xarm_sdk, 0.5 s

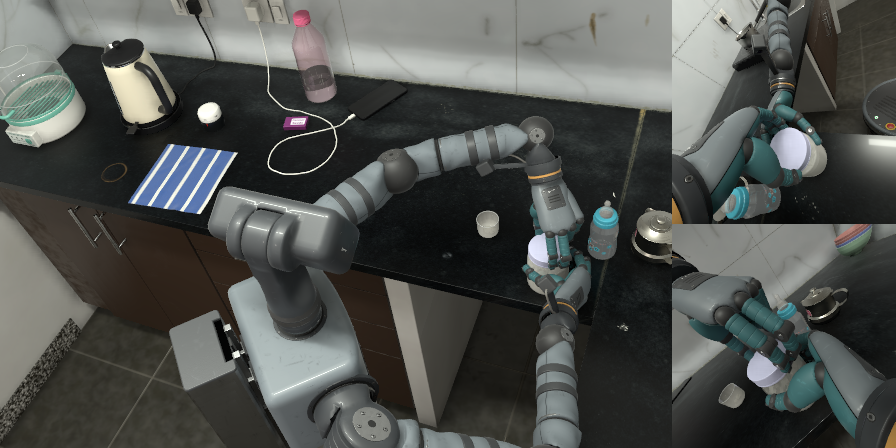R 537 104 924, 0 94 -34, 100 0 0, 70, tips 15 4 125, 21 89 125, 4 90 125, -13 90 122, -28 85 110. L 536 104 968, 0 0 -100, 16 99 0, 65, tips 15 -5 124, 24 -85 125, 7 -86 125, -10 -43 56, -22 -42 51. Camera 52 -622 2060, 10 67 -74, 92 -35 -19
right.set_servo_cartesian([536.8, 104.5, 924.0, -179.2, -69.9, 89.1])
right.set_gripper_position(621)
right.move_thumb(15.2, 4.5, 124.6)
right.move_index(20.8, 89.4, 125.4)
right.move_middle(3.5, 89.9, 124.9)
right.move_ring(-12.8, 89.5, 121.6)
right.move_little(-27.5, 85.1, 109.6)
left.set_servo_cartesian([535.9, 103.8, 967.7, -179.8, 0.1, 170.6])
left.set_gripper_position(575)
left.move_thumb(15.5, -5.5, 124.5)
left.move_index(24.0, -85.2, 125.3)
left.move_middle(6.6, -85.7, 125.2)
left.move_ring(-10.0, -43.2, 55.8)
left.move_little(-21.8, -41.5, 51.0)

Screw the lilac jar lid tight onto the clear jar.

right.set_servo_cartesian([536.9, 103.2, 924.4, -178.9, -70.0, 89.0])
right.set_gripper_position(493)
right.move_thumb(17.0, 41.2, 118.7)
right.move_index(20.4, 68.6, 124.3)
right.move_middle(3.9, 79.3, 124.0)
right.move_ring(-12.4, 85.0, 121.8)
right.move_little(-27.7, 85.6, 109.6)
left.set_servo_cartesian([536.2, 103.6, 968.1, -179.8, 0.1, 170.6])
left.set_gripper_position(446)
left.move_thumb(16.3, -38.3, 120.5)
left.move_index(22.0, -68.1, 124.3)
left.move_middle(6.6, -68.6, 122.3)
left.move_ring(-10.2, -43.5, 55.6)
left.move_little(-21.4, -41.5, 51.1)
